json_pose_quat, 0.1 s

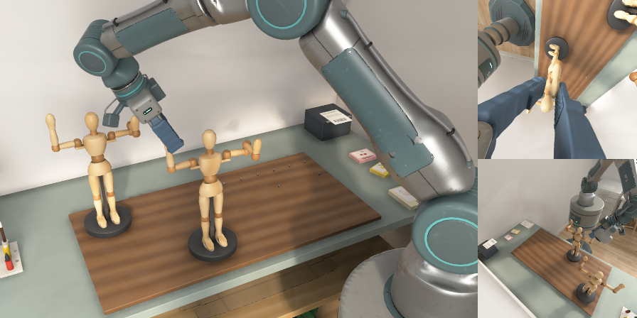R 468 381 326, 15 -46 -88, 98 20 6, 22. Camera -488 466 844, 83 -20 -51, -23 -97 0
{"arm": {"position": [0.468, 0.381, 0.326], "rotation": [0.211, 0.618, 0.745, -0.133], "gripper": 0.022}}

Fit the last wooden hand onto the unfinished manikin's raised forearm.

{"arm": {"position": [0.467, 0.381, 0.326], "rotation": [0.211, 0.618, 0.745, -0.132], "gripper": 0.027}}
